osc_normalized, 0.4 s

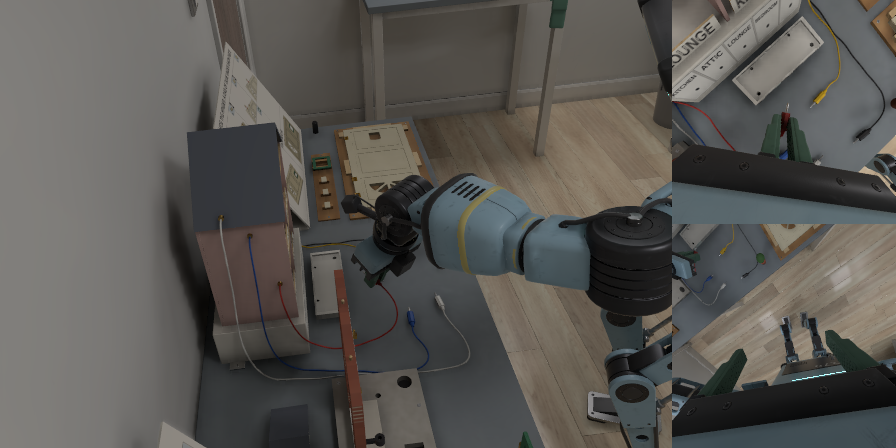R 360 67 446, 0 0 -100, 0 -100 0, 110. L 605 349 76, 31 -21 -93, -56 -83 0, 11. Camera 412 1080 793, 26 -74 -62, -96 -27 -8

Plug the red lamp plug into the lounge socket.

[0.000, 0.000, 0.000, 0.000, 0.000, 0.000, -1.00, 0.156, -0.047, 0.022, -0.002, 0.004, 0.444, 1.00]
